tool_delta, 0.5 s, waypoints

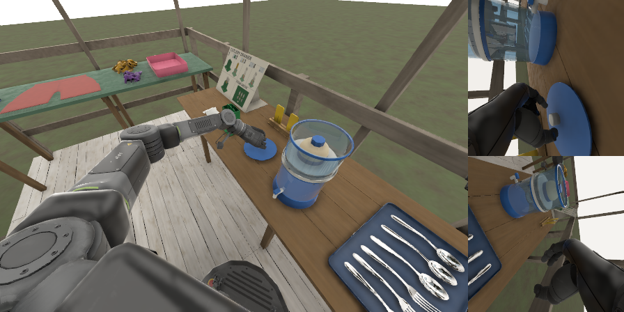R 528 302 154, 41 82 40, -70 0 72, 44, tips 15 17 124, 24 76 125, 6 76 125, -10 41 66, -21 39 59. L 106 528 544, 41 77 50, -77 0 64, 28, tips 15 -18 125, 15 -76 126, 6 -44 74, -10 -40 66, -21 -39 60. Base. Head 24 45. Camera 575, -2 75 67, 100 3 0

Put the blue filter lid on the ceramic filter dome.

R500499501500500500499t500500500i500501500r500500500l500500499 L499499522500500500500t500500500i500500500m500500501r500501500l499500500 B500500500
